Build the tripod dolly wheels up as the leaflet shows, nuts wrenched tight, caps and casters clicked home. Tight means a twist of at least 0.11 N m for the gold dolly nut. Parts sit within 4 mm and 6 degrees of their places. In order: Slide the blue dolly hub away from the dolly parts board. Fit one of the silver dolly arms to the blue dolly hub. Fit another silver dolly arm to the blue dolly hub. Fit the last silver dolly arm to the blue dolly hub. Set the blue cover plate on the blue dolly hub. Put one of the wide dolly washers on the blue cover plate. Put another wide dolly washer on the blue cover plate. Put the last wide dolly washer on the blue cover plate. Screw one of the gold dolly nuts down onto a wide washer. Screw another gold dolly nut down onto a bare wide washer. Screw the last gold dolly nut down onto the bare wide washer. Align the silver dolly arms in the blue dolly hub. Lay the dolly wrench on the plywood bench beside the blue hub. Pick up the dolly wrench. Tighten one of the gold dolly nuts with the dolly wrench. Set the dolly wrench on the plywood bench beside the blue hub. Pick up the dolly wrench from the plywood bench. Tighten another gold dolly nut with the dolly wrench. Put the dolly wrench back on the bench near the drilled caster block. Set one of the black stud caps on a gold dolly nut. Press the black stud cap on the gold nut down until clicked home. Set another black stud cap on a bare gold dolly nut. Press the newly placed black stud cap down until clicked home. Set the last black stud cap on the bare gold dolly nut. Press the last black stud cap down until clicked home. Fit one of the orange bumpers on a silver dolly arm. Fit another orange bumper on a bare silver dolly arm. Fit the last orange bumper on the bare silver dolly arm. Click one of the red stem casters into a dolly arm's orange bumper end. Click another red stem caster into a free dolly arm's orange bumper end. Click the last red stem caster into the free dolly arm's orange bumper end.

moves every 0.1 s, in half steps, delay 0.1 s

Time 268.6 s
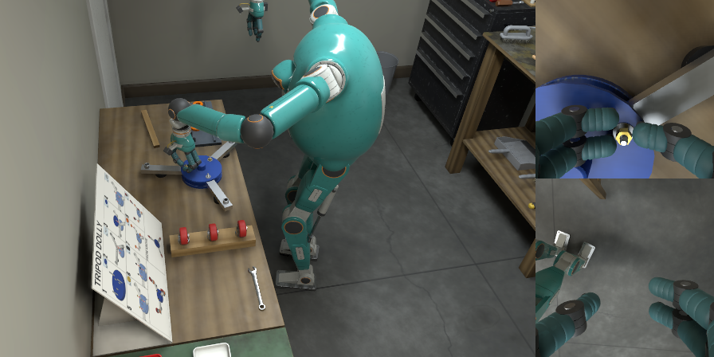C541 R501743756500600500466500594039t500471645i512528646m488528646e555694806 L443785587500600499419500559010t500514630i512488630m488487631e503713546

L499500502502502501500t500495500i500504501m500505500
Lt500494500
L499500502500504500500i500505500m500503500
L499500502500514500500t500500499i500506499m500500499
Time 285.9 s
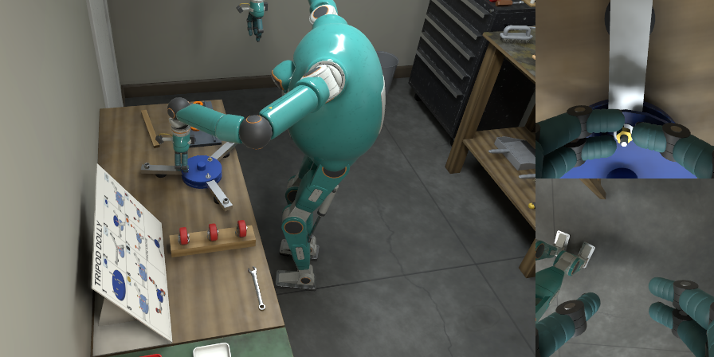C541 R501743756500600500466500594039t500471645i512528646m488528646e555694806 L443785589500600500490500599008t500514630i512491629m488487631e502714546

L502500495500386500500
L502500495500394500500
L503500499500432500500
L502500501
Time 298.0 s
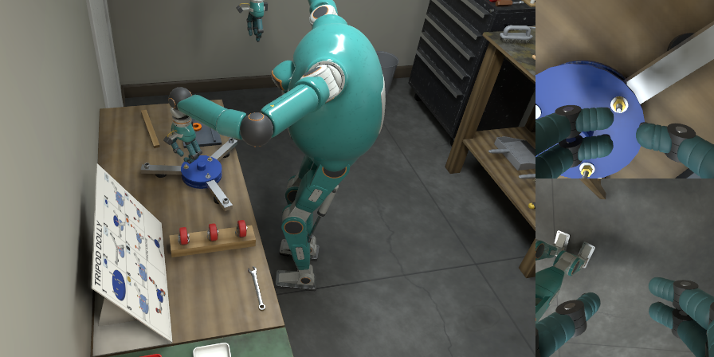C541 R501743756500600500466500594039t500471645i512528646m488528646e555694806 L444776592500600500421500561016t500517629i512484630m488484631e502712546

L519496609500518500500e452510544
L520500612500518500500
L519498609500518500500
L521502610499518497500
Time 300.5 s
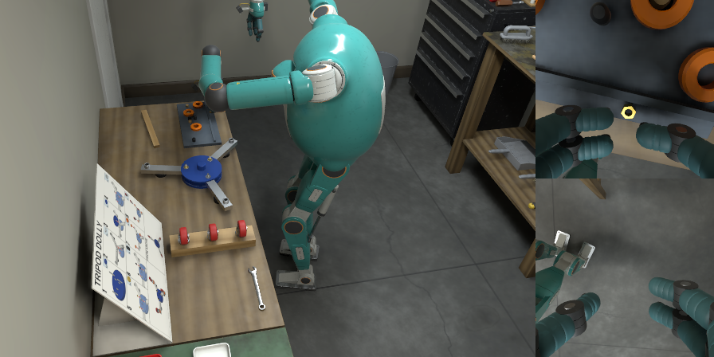C541 R501743756500600500466500594039t500471645i512528646m488528646e555694806 L460788682500600500460500592016t500517629i512484630m488484631e472727609

L499512502502502501500
L500512500
L498510499
L500510500
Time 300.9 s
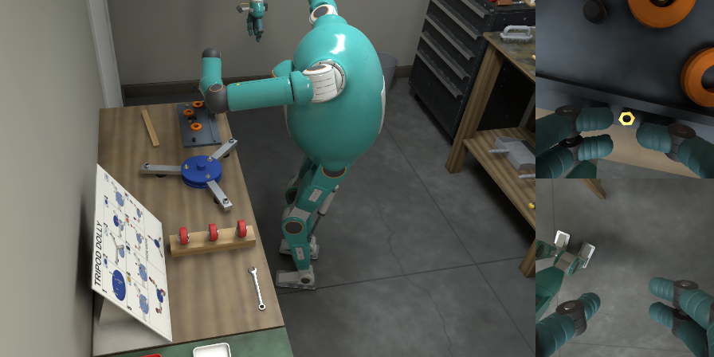C541 R501743756500600500466500594039t500471645i512528646m488528646e555694806 L460790682500600500461500592016t500517629i512484630m488484631e472729609

L500512500
L500512500
L500512500
L500500500
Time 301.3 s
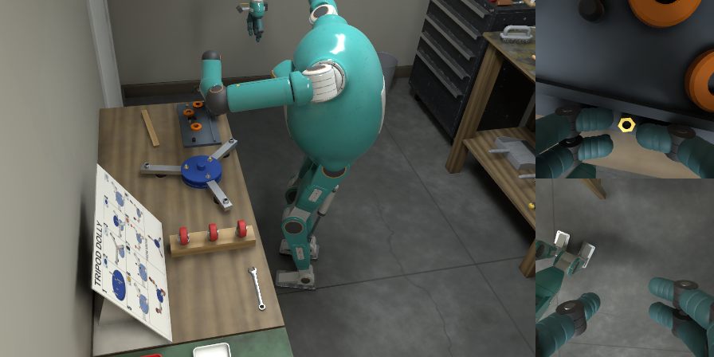C541 R501743756500600500466500594039t500471645i512528646m488528646e555694806 L459792682499600500461499592016t500517629i512484630m488484631e473730609

hold
Li500500501
Lt500500501
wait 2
Lt500497501i500503501m500503500
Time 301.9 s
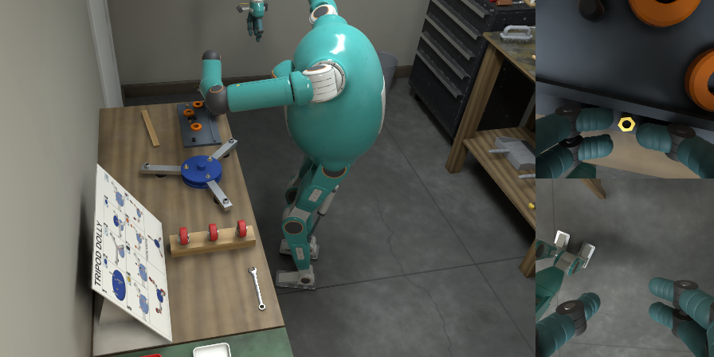C541 R501743756500600500466500594039t500471645i512528646m488528646e555694806 L460792682499600500461499592016t500517630i512484631m488484631e473730609

Lt500495500i500505500m500505500
Li500505500m500505500
L500504500t500496500i500505500m500505500
Lt500497500i500505500m500505500
L500502500t500497500i500505500m500505500
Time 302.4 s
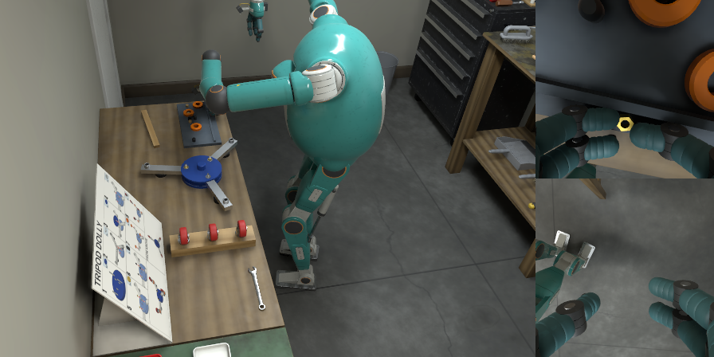C541 R501743756500600500466500594039t500471645i512528646m488528646e555694806 L460792682499600500460499592006t500512629i512488631m488489631e473730609

Lt500502500i500500499m500505500
Lt500499498i500502498m500500499
Lt500497497i500503498m500500498
hold
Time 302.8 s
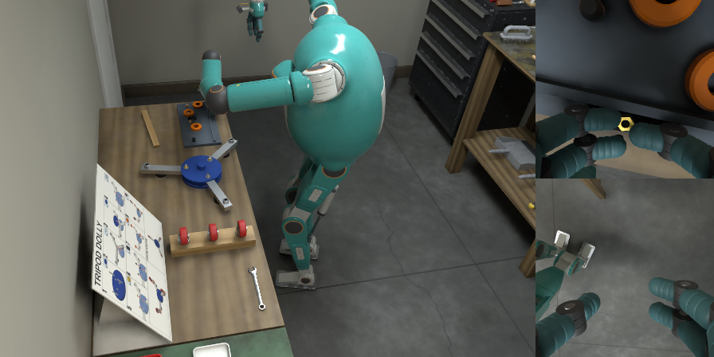C541 R501743756500600500466500594039t500471645i512528646m488528646e555694806 L460792682499600500460500592004t500512629i512489630m488494631e473730609

Lt500497499m500501499
hold
hold
L500494500
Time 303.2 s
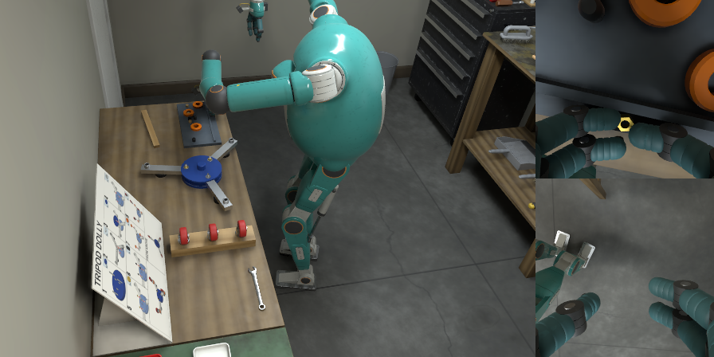C541 R501743756500600500466500594039t500471645i512528646m488528646e555694806 L460792682499600500460499592003t500512629i512489630m488494629e473730609

L500486500
L500474500
L500470500
L500480500
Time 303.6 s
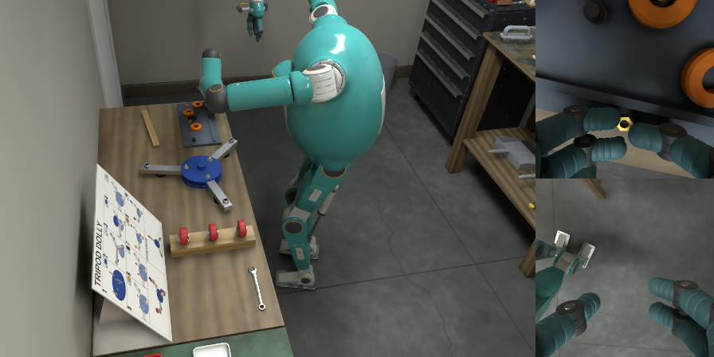C541 R501743756500600500466500594039t500471645i512528646m488528646e555694806 L460789682500600500460500592003t500511629i512489631m488494629e472728609

hold
hold
L501482498
L501462494
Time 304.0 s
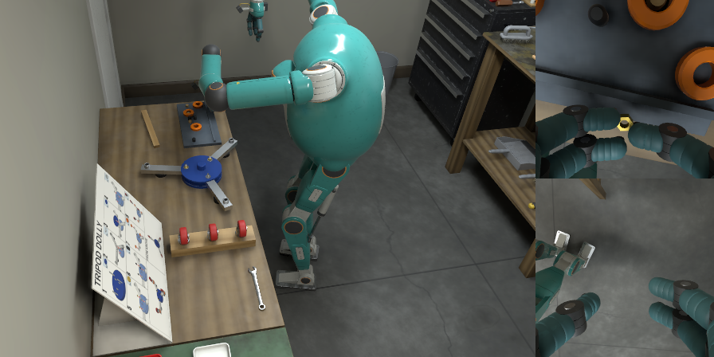C541 R501743756500600500466500594039t500471645i512528646m488528646e555694806 L460787682500600500460499592003t500511629i512489631m488494629e472727609

L502444470500502500500
L504440443498504499500
L505458415498506499500
L506484398498508499500
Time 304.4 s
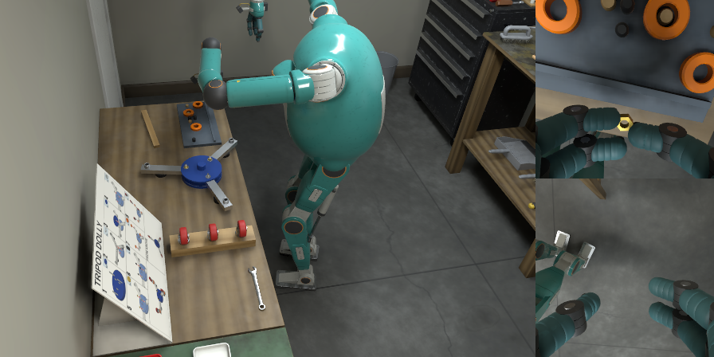C541 R501743756500600500466500594039t500471645i512528646m488528646e555694806 L460776676499600500462500592003t500511629i512489631m488494629e471721603

L508498388498508499500
L508500390499508497500
L508502390499508497500
L507502387498508499500
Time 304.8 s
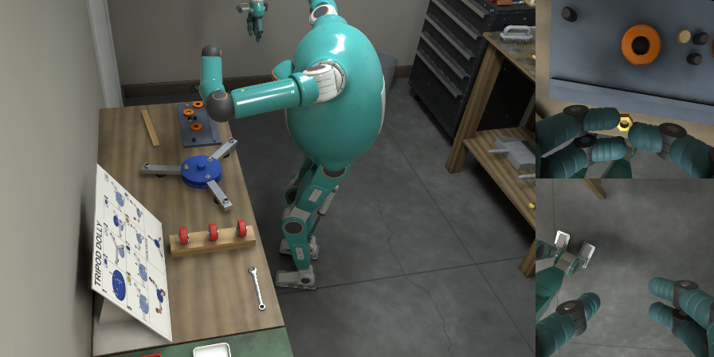C541 R501743756500600500466500594039t500471645i512528646m488528646e555694806 L462774653500600499467500594003t500511629i512489631m488494629e476719581

L508500388500508500500i500505498
L509500390500508500500
L508500390498508499500
L506502389498508499500
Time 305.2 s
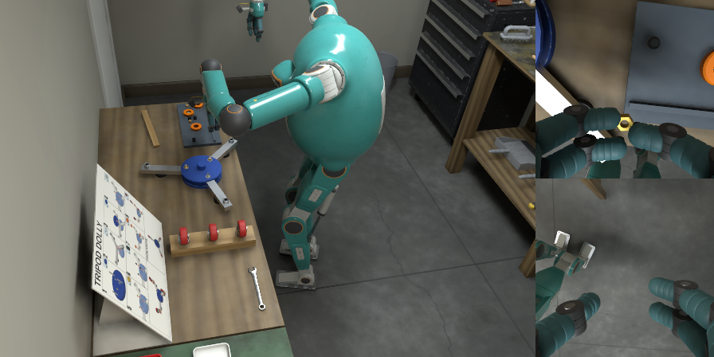C541 R501743756500600500466500594039t500471645i512528646m488528646e555694806 L464774629499600499473501596003t500511629i512489631m488494629e489715559

L508502390498508499500
L508500388498508499500
L508500388498508499500
L508502390499508497500
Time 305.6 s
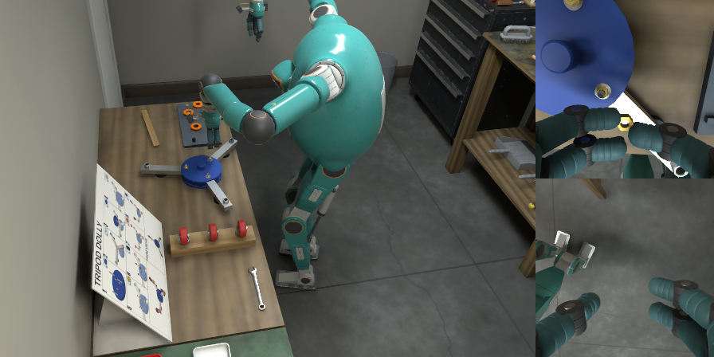C541 R501743756500600500466500594039t500471645i512528646m488528646e555694806 L466774604500600498479502598003t500511629i512489631m488494629e506708544

L507508396498506499500
L507516407500506500500
L504526436
L501530468500502500500
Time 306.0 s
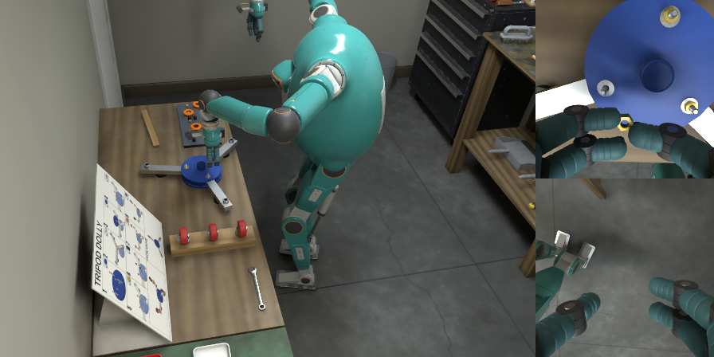C541 R501743756500600500466500594039t500471645i512528646m488528646e555694806 L468776582500600497484503599003t500511629i512489631m488494629e521700536

L500520489
hold
hold
hold
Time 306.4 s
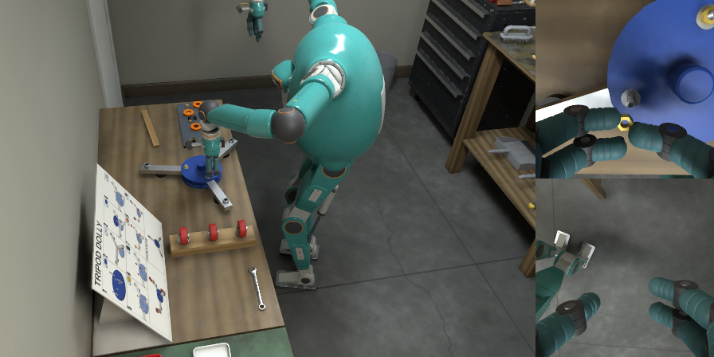C541 R501743756500600500466500594039t500471645i512528646m488528646e555694806 L468779578500600497485503599003t500511629i512489631m488494629e523700535

L495506502
L492510503
L489512504
L492510503502502501500
L495506502
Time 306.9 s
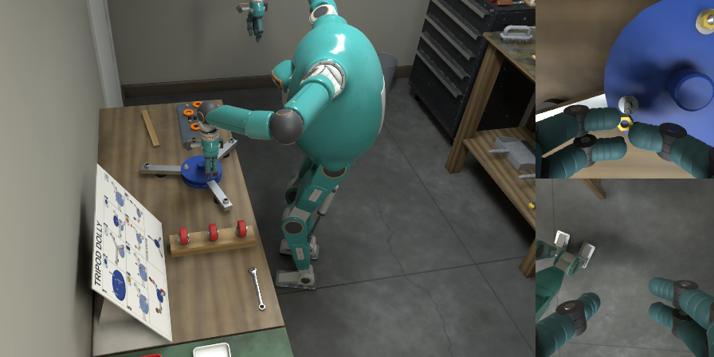C541 R501743756500600500466500594039t500471645i512528646m488528646e555694806 L466781578500600497485503599003t500511629i512489631m488494629e522701536

hold
hold
hold
L500502500
L500506500
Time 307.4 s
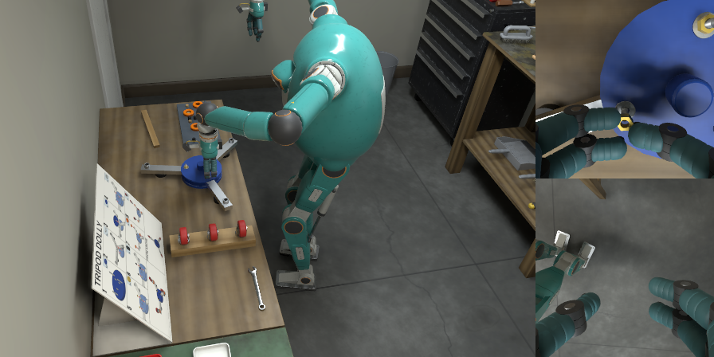C541 R501743756500600500466500594039t500471645i512528646m488528646e555694806 L466782578500600498486502599003t500511629i512489631m488494629e521702536

L500510500
L498512499
L500512500
L500512500
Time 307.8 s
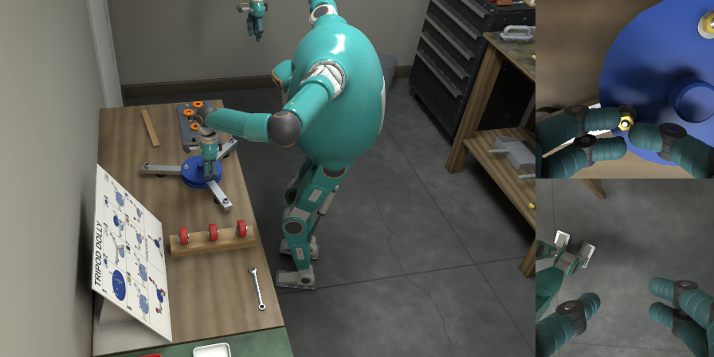C541 R501743756500600500466500594039t500471645i512528646m488528646e555694806 L466784578500600498486502599003t500511629i512489631m488494629e521703536

L500500500
hold
hold
hold
hold
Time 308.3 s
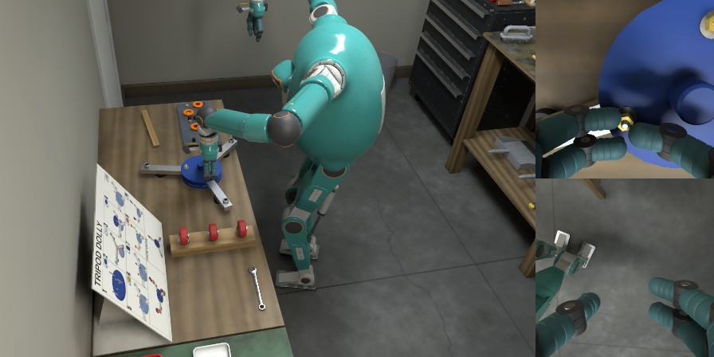C541 R501743756500600500466500594039t500471645i512528646m488528646e555694806 L466784578500600498486502599003t500511629i512489631m488494629e521703536

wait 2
L500500500503504499500t500495498i500506497m500502500
L501500498505518498500t500493496i500508495m500504498
L502500496503554499500
L501500494502590501500t500493496i500509495m500503499
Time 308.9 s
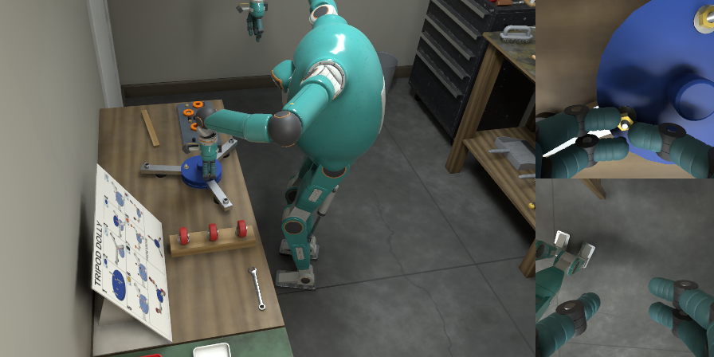C541 R501743756500600500466500594039t500471645i512528646m488528646e555694806 L466784578500600500497500600001t500511630i512489631m488497628e521703536

L498500495500608500500
L496500494500612500500
L495500496502614501500t500492496i500510495
L495500498502612501500
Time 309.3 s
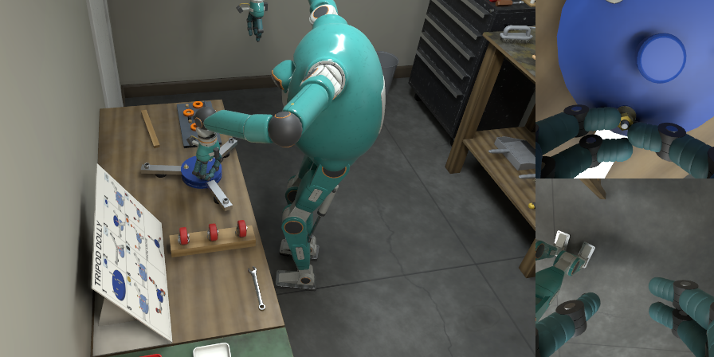C541 R501743756500600500466500594039t500471645i512528646m488528646e555694806 L465784577501600500568500573000t500511630i512489631m488499627e521703535

L494500499501612503500
L494502499501612503500
L493502501502612501500
L492502503500604500500e492500503
